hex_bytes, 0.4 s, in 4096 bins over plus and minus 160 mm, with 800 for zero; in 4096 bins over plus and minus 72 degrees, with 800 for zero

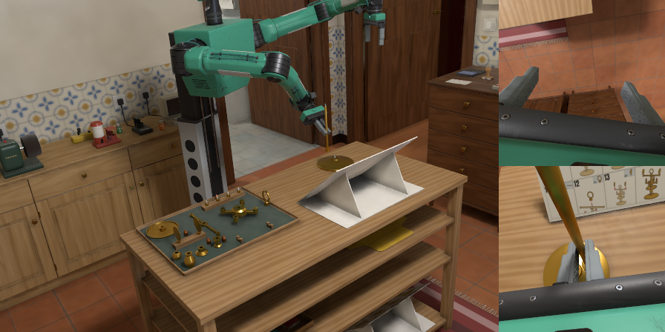R 258 739 1994, 45 62 -65, -82 0 -57, 9. L 523 419 2249, 0 100 0, -28 0 96, 110. Base. Camera 902, -4 40 92, 99 10 0

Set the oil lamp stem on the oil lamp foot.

78167F8B1800800800FFF8047FE7FE800800800000800800800
